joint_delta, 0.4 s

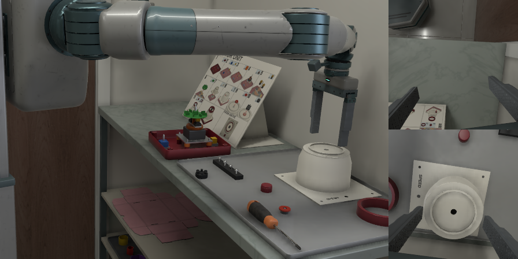R joints 94 45 -100 77 -86 83 -137, 705 -373 145, 0 0 -100, 21 98 0, 111. L joints 107 62 -98 95 98 -96 33, 595 445 267, 0 0 -100, 0 100 0, 128. Torso joints 768. Base. Camera -430 -1273 554, 58 76 -28, 81 -59 5

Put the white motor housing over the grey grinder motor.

R486497498493495487497500 B500500500
